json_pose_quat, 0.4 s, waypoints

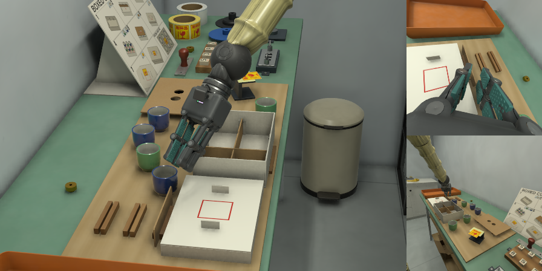R 641 304 922, 19 69 -70, 96 -26 0, 21. Base. Camera 75 1362 1614, 39 -79 -47, -91 -42 -3
{"arm": {"position": [0.641, 0.304, 0.922], "rotation": [0.235, -0.731, -0.559, -0.312], "gripper": 0.021}, "base": [0.000, 0.000, 0.000]}

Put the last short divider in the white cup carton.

{"arm": {"position": [0.641, 0.388, 0.918], "rotation": [0.309, -0.564, -0.728, -0.240]}}
